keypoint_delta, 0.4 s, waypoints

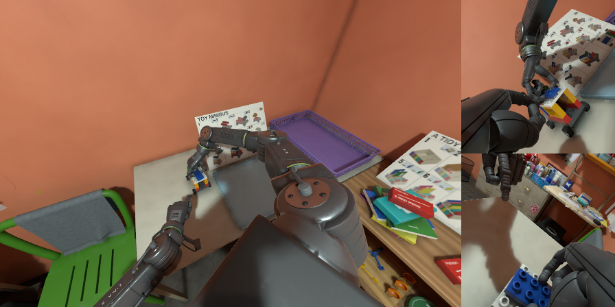R -153 575 454, 5 98 -17, -82 -6 -57, 16, tips 13 19 90, 14 59 92, 5 38 52, -9 36 47, -18 35 43. L -165 558 271, -3 88 47, 5 47 -88, 0, tips 28 -66 79, 24 -92 102, 4 -34 54, -8 -32 49, -18 -31 46. Base. Head -50 44. Camera 1427, 0 69 72, 100 0 0

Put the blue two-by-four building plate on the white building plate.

R501497500487499490512501508t500505498i501492497m500500500r500499500l500500500 L500500500t500500500i500501500m500500500r500500500l500500500 B500500500
